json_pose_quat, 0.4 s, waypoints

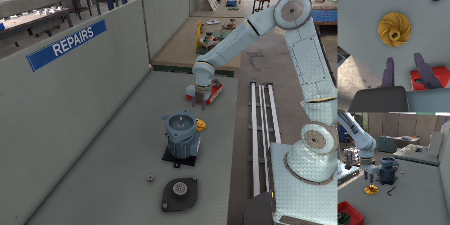R 493 -131 92, 0 1 -100, 94 -35 0, 38. Camera 388 629 648, 26 -75 -61, -96 -29 -6
{"arm": {"position": [0.493, -0.131, 0.092], "rotation": [0.003, -0.821, -0.572, -0.004], "gripper": 0.038}}

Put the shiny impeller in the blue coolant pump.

{"arm": {"position": [0.491, -0.096, 0.082], "rotation": [0.002, -0.726, -0.688, -0.003]}}
